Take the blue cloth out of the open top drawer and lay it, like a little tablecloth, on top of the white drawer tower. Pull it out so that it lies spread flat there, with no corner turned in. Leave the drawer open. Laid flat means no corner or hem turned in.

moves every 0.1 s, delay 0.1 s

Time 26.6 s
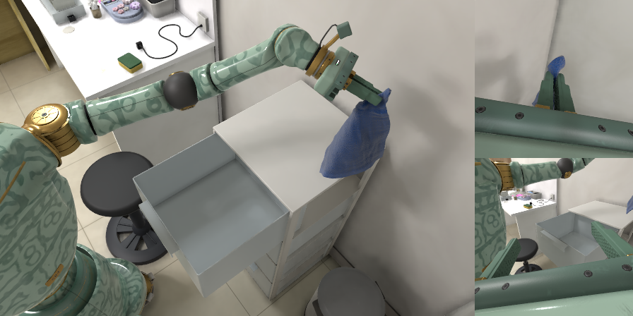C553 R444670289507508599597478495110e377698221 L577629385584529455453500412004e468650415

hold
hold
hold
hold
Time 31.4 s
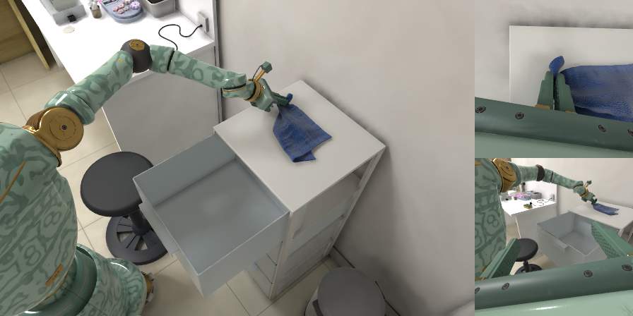C553 R444670289507508599597478495110e377698221 L543710465578558526532500405004e431657458

L500499500500500500531
L499498500
L498497500
L498496501
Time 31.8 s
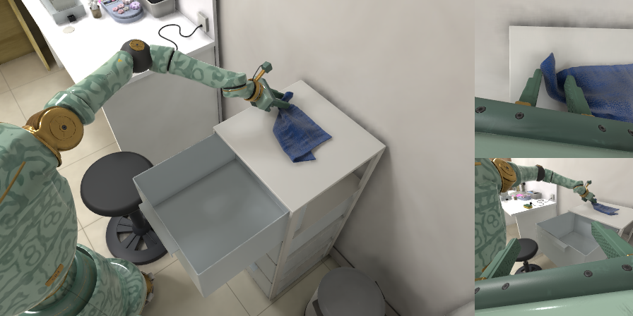C553 R444670289507508599597478495110e377698221 L543709465578558526531500405035e431657458

L498495500
L500491496500499500500
L503486490500499500506
L507481482500499501500
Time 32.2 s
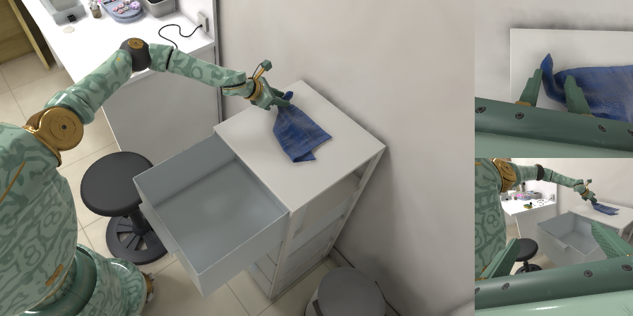C553 R444670289507508599597478495110e377698221 L543706463577558527532500405037e431656458

L510479476
L517484469499502501500
L523491464499506501500
L526498461500508501500
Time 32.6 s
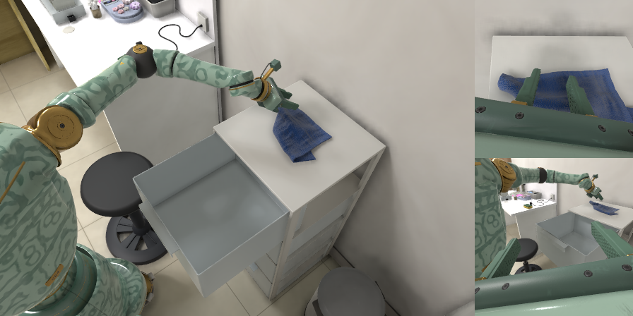C553 R444670289507508599597478495110e377698221 L550699451577559523529500404041e437662455

L527501461500508501500
L526501462500507500500
L523501466500507500500
L516501475500505500500
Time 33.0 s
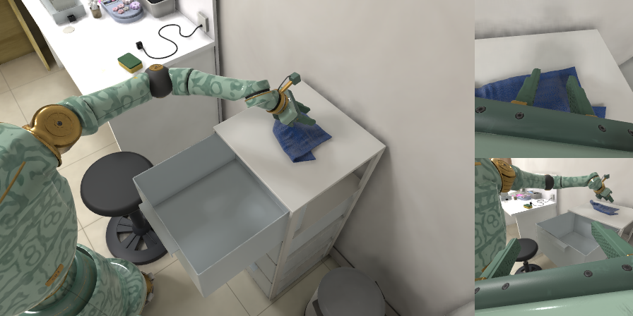C553 R444670289507508599597478495110e377698221 L561699434579560515518501402041e448671445

L510500484500503500500
L505499493
L501499498
hold
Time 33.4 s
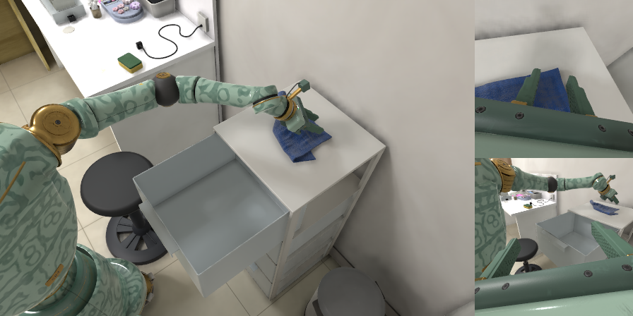C553 R444670289507508599597478495110e377698221 L564699430579560513515501401041e451672441

hold
L504507501500502499500
L508515501500504499500
L509520500500504499500
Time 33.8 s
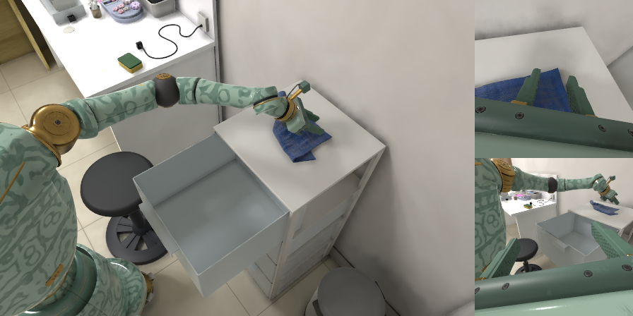C553 R444670289507508599597478495110e377698221 L566702430580560511513501401041e451673441

L508520500500504499500
L505516500500503499500
L503510501
L501508501
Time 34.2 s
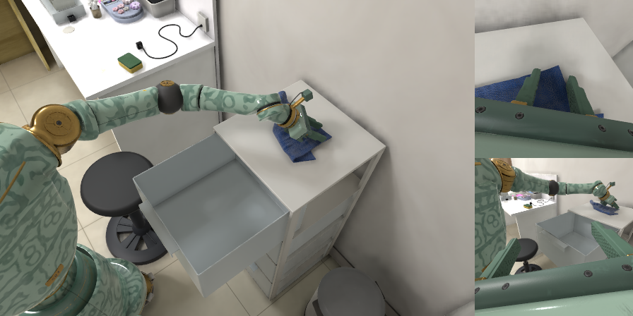C553 R444670289507508599597478495110e377698221 L569709430581559507508500400041e453677438

L499507500
L499504500
hold
hold
hold
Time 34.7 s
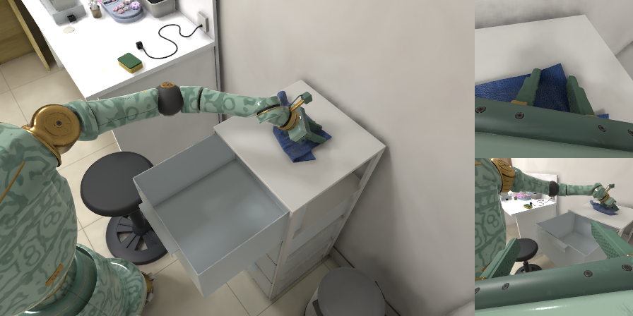C553 R444670289507508599597478495110e377698221 L569712430581558507508500400041e453678437

L500500500
L500499500500500500490
L499499500500500500490
L498500500500500500490
L498500500500500501490
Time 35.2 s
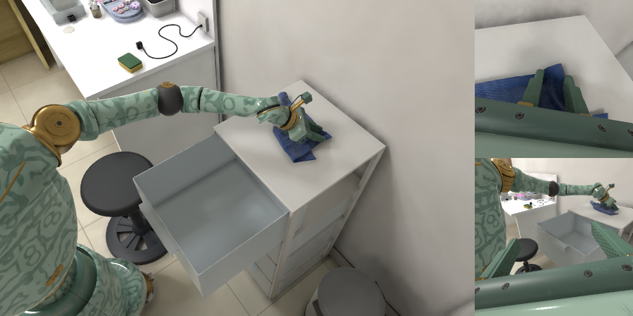C553 R444670289507508599597478495110e377698221 L569711430581558507508500400022e453678437

L498499500500500501490
L498500500500500500490
L498500500500500500494
L498500500500500500494
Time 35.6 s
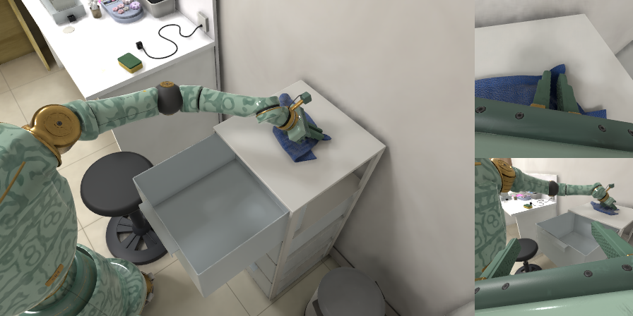C553 R444670289507508599597478495110e377698221 L568711430581559507508500400001e452678438

L498500500
hold
L498499500
L496493501
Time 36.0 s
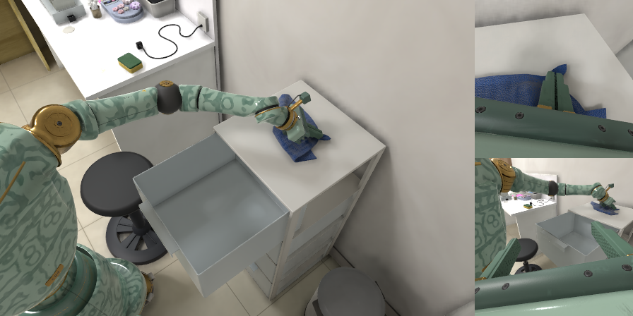C553 R444670289507508599597478495110e377698221 L568711430581559507508500400001e452677439

L494486502
L491478503500500499500
L490475504500500498495
L492479503
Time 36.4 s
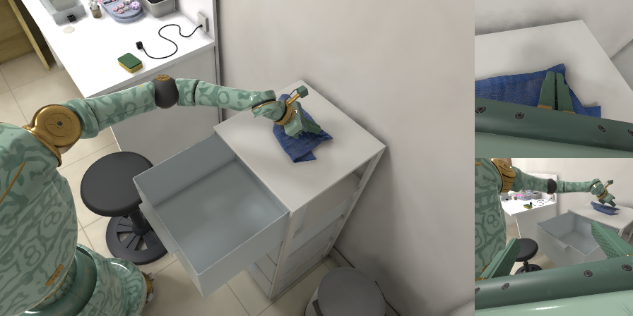C553 R444670289507508599597478495110e377698221 L565705431581558507508500400000e450675442

L494485502
L497492501
hold
hold
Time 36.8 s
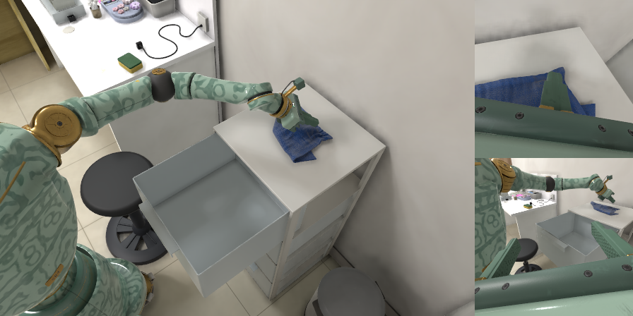C553 R444670289507508599597478495110e377698221 L563699432582557507508500400000e447672445

hold
L501503500500502502526
L504506500500504504540
L505509500500505506540
L505511499499504506525
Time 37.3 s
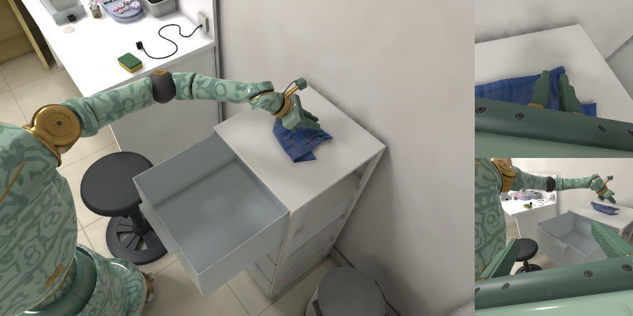C553 R444670289507508599597478495110e377698221 L564701432579561504504501400040e450672442

L505516499499503503500
L505519500500501501500
L503516501
L501511500
